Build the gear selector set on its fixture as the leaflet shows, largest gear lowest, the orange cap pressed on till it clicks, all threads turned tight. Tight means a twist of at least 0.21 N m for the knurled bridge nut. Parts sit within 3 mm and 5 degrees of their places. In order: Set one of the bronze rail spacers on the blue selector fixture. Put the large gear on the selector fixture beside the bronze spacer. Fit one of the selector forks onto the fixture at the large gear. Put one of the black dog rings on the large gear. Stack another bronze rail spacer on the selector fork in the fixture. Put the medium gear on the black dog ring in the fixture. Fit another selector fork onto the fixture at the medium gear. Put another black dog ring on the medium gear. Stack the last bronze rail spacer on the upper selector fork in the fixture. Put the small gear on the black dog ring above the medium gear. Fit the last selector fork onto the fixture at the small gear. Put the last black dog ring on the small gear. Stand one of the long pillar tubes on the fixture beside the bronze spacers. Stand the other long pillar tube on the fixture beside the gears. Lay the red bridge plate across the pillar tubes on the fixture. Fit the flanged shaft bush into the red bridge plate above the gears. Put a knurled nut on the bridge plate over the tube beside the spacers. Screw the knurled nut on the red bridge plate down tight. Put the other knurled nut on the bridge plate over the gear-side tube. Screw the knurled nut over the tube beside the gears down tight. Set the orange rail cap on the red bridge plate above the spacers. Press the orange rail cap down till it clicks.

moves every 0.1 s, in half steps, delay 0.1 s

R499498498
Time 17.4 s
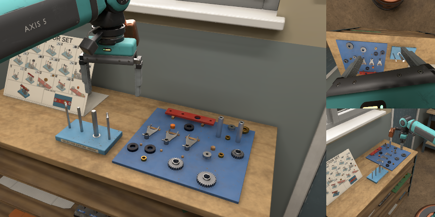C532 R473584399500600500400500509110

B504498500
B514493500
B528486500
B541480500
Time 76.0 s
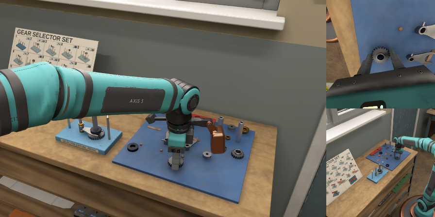C532 R515651414500600500512500599049

R435390529500492500500
R402402543500490500500
R376426557500486500500
R364442562500486500500
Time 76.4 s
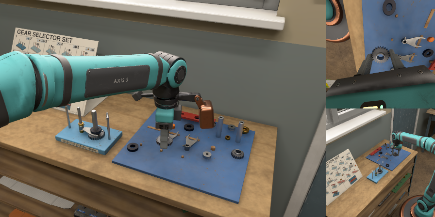C532 R503633419501600499507501600049

R357454565500484502500
R357460565501484502500
R357460566501484502500
R357460566501484502500
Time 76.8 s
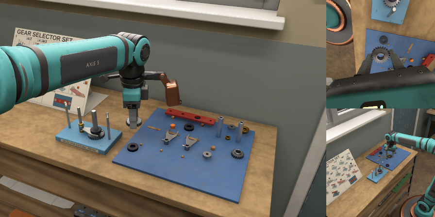C532 R479625431501600499498501600049

R362460564501486502500
R372466558501486502500
R395488547501488502500
R418512537500490502500
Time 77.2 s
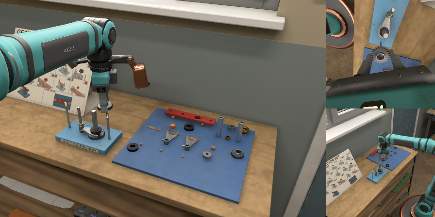C532 R456618442501600500489500599049

R453528523
R477530511
R494520500
hold
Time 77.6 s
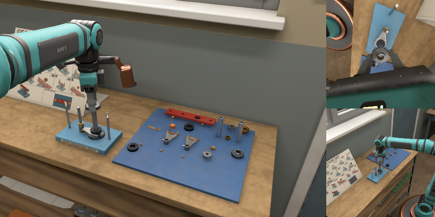C532 R447623446500600499486501599049

hold
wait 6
R501500496
R503504497
R503510497
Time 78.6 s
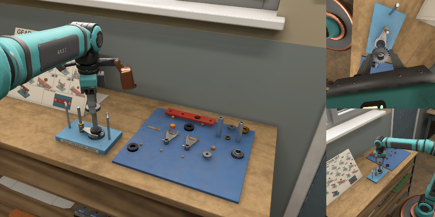C532 R447624446500600499486501599049

R500516498
R498526500502500499500
R498538500
R500552498
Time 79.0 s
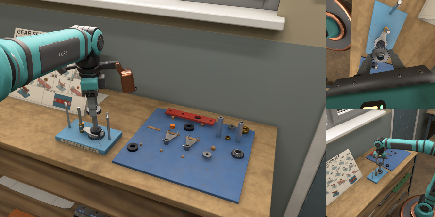C532 R447627446500600500486500599049

R500558498500500500500
R500556498
R500550498
R500540498
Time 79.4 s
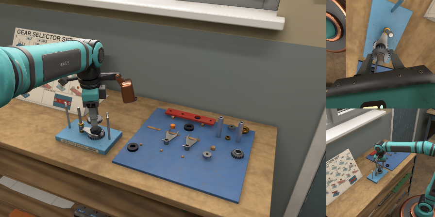C532 R447637446500600500486500599049

R500530498
R500518498
R500510498
hold
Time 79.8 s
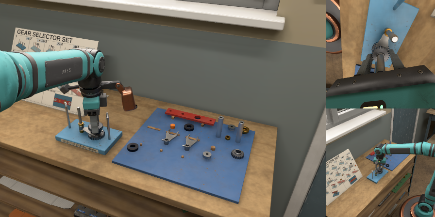C532 R447643446500600500486500599049

hold
hold
R500498498500500500510
R502496499500500500507
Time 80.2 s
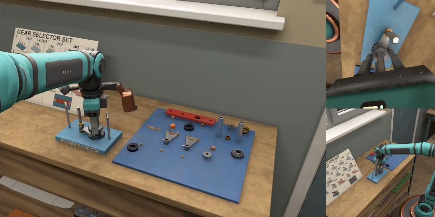C532 R447644446500600500486500599049

R502482499
R503466497500498500500
R514448495500492500500
R534442490500482500500
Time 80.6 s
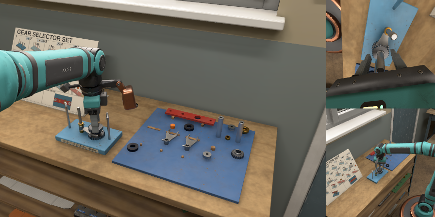C532 R448641446500600500485500599056

R570458485500462500500
R605486477500444500480
R633508472500430500500
R646518469500424498500
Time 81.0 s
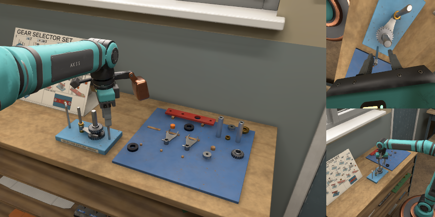C532 R461635443500600500462500592036

R651522468500420498500
R649522468500420498500
R642522470500424498500
R631520474500432498500
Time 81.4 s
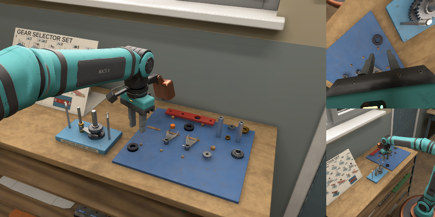C532 R487639438500600500423500564036

R607524494500450498500
R578526516500468498500
R548524529
R527518525
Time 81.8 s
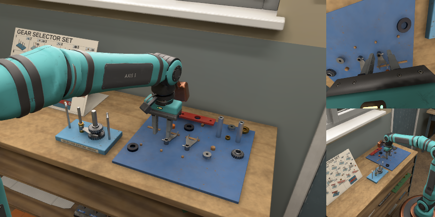C532 R505643438500600501408500539036

R511508513
R505502505500500500500
R500498502
hold
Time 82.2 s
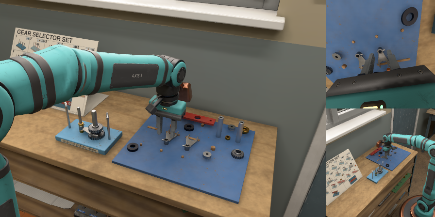C532 R508645441500600500408500538036

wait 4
R497496497
hold
hold
hold
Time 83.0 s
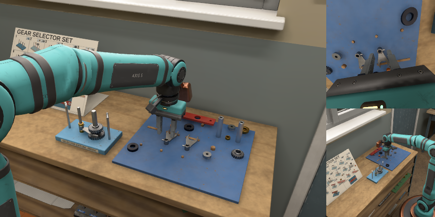C532 R508645441500600500408500538036

R498508500
R496518499
R496532499
R498536500499500498500
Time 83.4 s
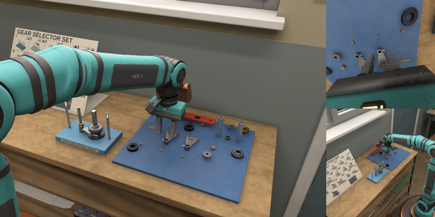C532 R507646441500600500408500538036

R499532498
R499520498
R499508498
hold
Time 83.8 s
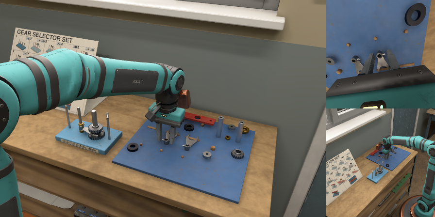C532 R507652441501600500408501538036

hold
R496498499500500500476
hold
hold
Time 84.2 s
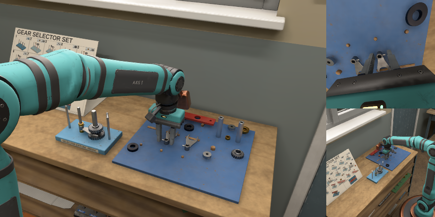C532 R507653441501600500408501538033

hold
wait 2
R499480498
R499460498
R490420499500504498500
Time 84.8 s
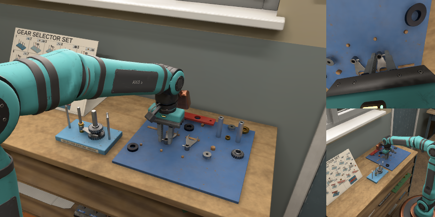C532 R507652441501600499408501538024

R477392502500514498500
R440380507500534500500
R406390513500556500500
R371416519500576500500
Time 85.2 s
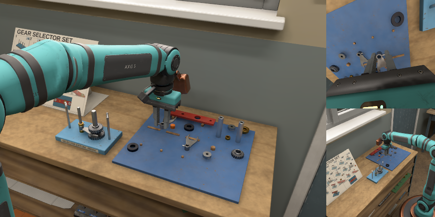C532 R502634442501600500413501549024

R352442522500588500500
R344460522502594500500
R341466523502596500500
R341466523502596500500
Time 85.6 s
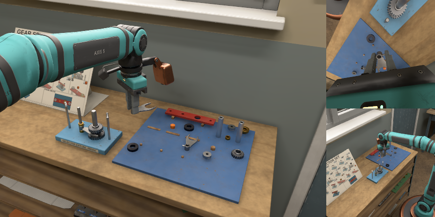C532 R476624445502600499450501587024

R341468523501596502500
R346470522501592502500
R354474520501586502500
R380494517501572502500
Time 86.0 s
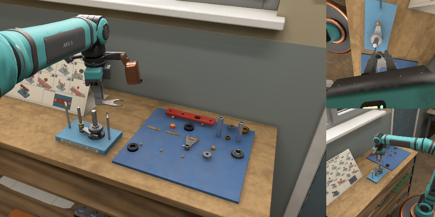C532 R449619450501600500506500600024

R410516512501554502500
R447532507500532502500
R474532504500516502500
R492520500
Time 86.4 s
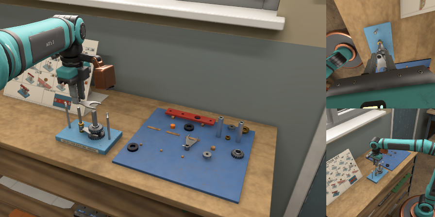C532 R434621452501600500536500593024

hold
hold
R500498498
hold
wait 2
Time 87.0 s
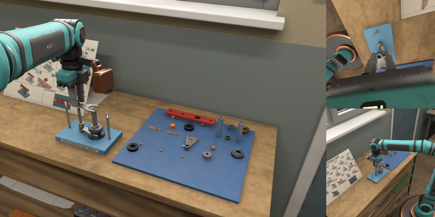C532 R434623452500600500537500593024

R500498498
R502498499
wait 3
R499500498
R498504500498502500500
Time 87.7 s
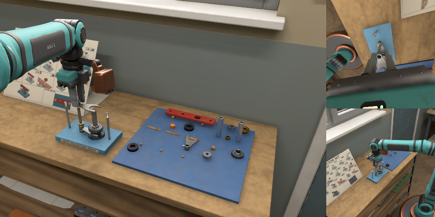C532 R434623452500600500537500593024

R498510500
R500516500
R500526498
R500536498
